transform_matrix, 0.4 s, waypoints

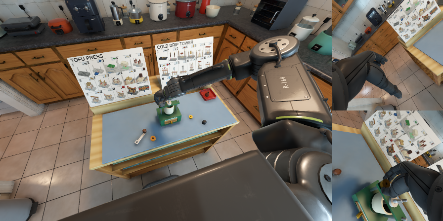R 514 -109 967, -2 -1 -100, 90 43 -2, 18, tips 11 23 104, 20 53 105, 6 55 106, -8 35 47, -18 35 43. L 326 488 1186, 0 0 -100, -100 0 0, 81, tips 13 10 103, 18 -89 104, 3 -89 105, -11 -90 102, -24 -88 86. Base. Head -17 54. Camera 123 -21 1465, 55 -17 -81, -29 -96 0
right matrix: -0.432 0.902 -0.016 0.514 0.902 0.432 -0.006 -0.109 0.002 -0.017 -1.000 0.967; gripper: 0.018; thumb: 0.011 0.023 0.104; index: 0.020 0.053 0.105; middle: 0.006 0.055 0.106; ring: -0.008 0.035 0.047; little: -0.018 0.035 0.043
left matrix: 0.000 -1.000 -0.002 0.326 -1.000 0.000 -0.002 0.488 0.002 0.002 -1.000 1.186; gripper: 0.081; thumb: 0.013 0.010 0.103; index: 0.018 -0.089 0.104; middle: 0.003 -0.089 0.105; ring: -0.011 -0.090 0.102; little: -0.024 -0.088 0.086
base: 0.000 0.000 0.000
head: -0.299 0.949

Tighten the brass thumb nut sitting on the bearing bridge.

right matrix: 0.545 0.839 -0.004 0.514 0.839 -0.545 -0.002 -0.109 -0.004 -0.002 -1.000 0.967; gripper: 0.003; thumb: 0.015 0.036 0.100; index: 0.019 0.047 0.103; middle: 0.004 0.043 0.101; ring: -0.009 0.036 0.046; little: -0.018 0.035 0.042
left matrix: 0.000 -1.000 -0.002 0.325 -1.000 0.000 -0.002 0.488 0.002 0.002 -1.000 1.186
